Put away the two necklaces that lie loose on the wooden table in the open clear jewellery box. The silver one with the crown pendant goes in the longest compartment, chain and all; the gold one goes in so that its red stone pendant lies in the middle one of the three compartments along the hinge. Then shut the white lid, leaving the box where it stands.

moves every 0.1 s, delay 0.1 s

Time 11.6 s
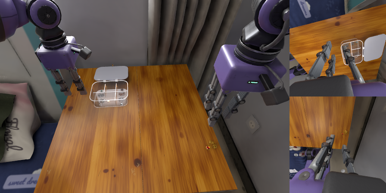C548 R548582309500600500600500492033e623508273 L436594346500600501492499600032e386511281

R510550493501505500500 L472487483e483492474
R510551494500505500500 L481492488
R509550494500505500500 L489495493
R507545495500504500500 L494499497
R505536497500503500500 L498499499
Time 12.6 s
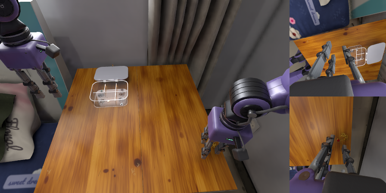C548 R555624305500600500598500478033e623521277 L422588337500600500492500600032e378509268

hold
hold
hold
R500504500500499500492
R500508501500498500500
R500508501500498500500
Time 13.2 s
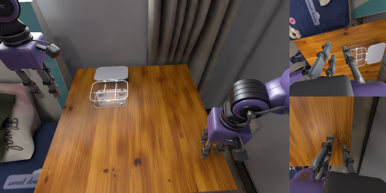C548 R555625305500600500598500479033e623521278 L422588337500600500492500600032e378509268

R500507501
R500506500500499500500e497501504
R500505500500499500493e498500503
R500503500e498500502
hold
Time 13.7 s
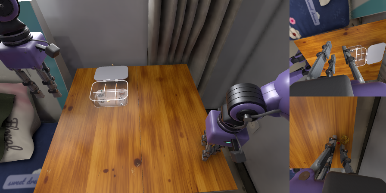C548 R555628305500600500598500482018e622522279 L422588337500600500492500600032e378508268

R501502500500501500491
hold
R500502500500500500500
hold
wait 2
R500491500
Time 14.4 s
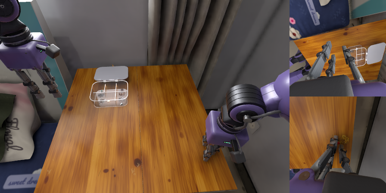C548 R555628305500600500598500481012e622522279 L422588337500600500492500600032e378509268

R500479500
R500464500
R500455499500499500500
R500452500500498499500
R500451500499498499500
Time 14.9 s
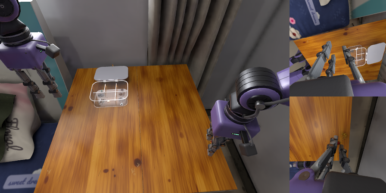C548 R555617305500600501598501482012e625517273 L422588337500600500492500600032e378509268

R500451500499497500500
R500451500499497500500
R496451503499498500500
R491451506499498499500e496487503
R486451510500498499500e491486511
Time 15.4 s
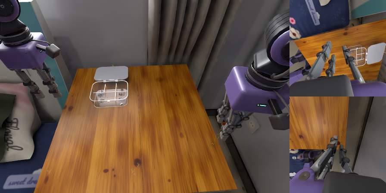C548 R554587305500600500599501487012e628510266 L422588337500600500492500600032e378509268

R482452513500497500500e487487517
R476458516499497500500e482486525
R471466519500498500500
R466476523500498500500
R462485526500497500500
